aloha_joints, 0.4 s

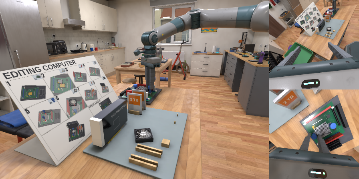R joints 100 49 -115 96 -85 72 9, 624 -334 78, 0 0 -100, 59 -81 0, 32. L joints 17 94 -7 100 -47 61 -64, 554 482 329, 48 -62 -62, -86 -47 -19, 128. Torso joints 744. Base. Camera 552 478 337, 19 -93 -32, -98 -19 -3
[0.290, 1.647, -0.121, 1.752, -0.818, 1.067, -1.115, 1.00, 1.746, 0.848, -2.005, 1.682, -1.485, 1.261, 0.164, 0.25, 0.744, 0.000, 0.000, 0.000]

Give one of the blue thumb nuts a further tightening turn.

[0.289, 1.647, -0.118, 1.751, -0.818, 1.069, -1.113, 1.00, 1.790, 0.855, -2.006, 1.693, -1.462, 1.283, 0.148, 0.25, 0.743, 0.000, 0.000, 0.000]
